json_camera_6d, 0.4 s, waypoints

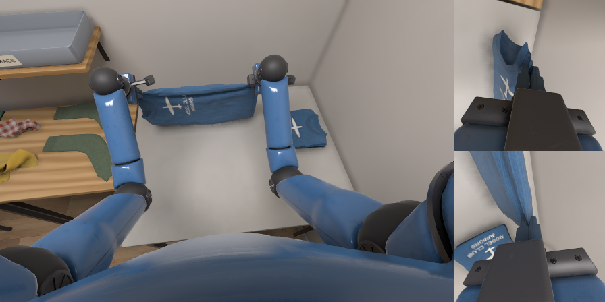R 110 -254 774, -7 -14 99, -10 -98 -14, 4. L -329 -210 747, -7 -14 99, -9 -99 -14, 7. Base. Camera 1563, 0 -49 -87
{"right": {"position": [0.110, -0.254, 0.774], "rotation": [-0.992, 0.108, -0.058, -0.098, -0.985, -0.143], "gripper": 0.004}, "left": {"position": [-0.329, -0.210, 0.747], "rotation": [-0.993, 0.100, -0.056, -0.091, -0.986, -0.143], "gripper": 0.007}, "base": [0.000, 0.000, 0.000]}

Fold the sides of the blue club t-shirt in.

{"right": {"position": [0.113, -0.214, 0.785], "rotation": [-0.993, 0.104, -0.055, -0.093, -0.981, -0.170], "gripper": 0.002}, "left": {"position": [-0.326, -0.170, 0.757], "rotation": [-0.993, 0.106, -0.055, -0.096, -0.980, -0.173], "gripper": 0.008}, "base": [0.000, 0.000, 0.000]}
